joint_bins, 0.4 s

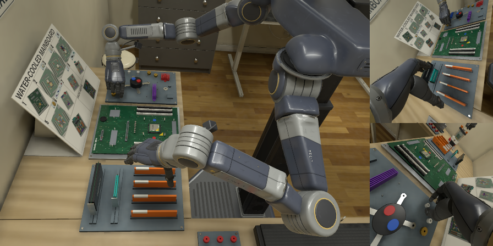R joints 27 56 -52 41 77 -90 -98, 555 -189 23, 0 0 -100, -18 98 0, 10, tips 15 29 124, 15 65 125, 6 44 74, -10 40 66, -22 39 60. L joints 87 62 -73 108 86 -81 -30, 413 309 192, 0 0 -100, -71 70 0, 96, tips 15 12 123, 21 -106 124, 4 -106 125, -13 -107 122, -28 -104 102. Torso joints 608. Base. Camera 424 746 825, -12 -69 -72, -99 6 10

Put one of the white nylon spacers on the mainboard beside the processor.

126 127 128 123 128 131 124 28 128 128 128 128 128 128 128 128 128 128 128 128 128 128 128 128 128 128 128 128 128 128 255 128 128 128 128 128 128 128 128 128 128 128 128 128 128 128 128 128 128 128
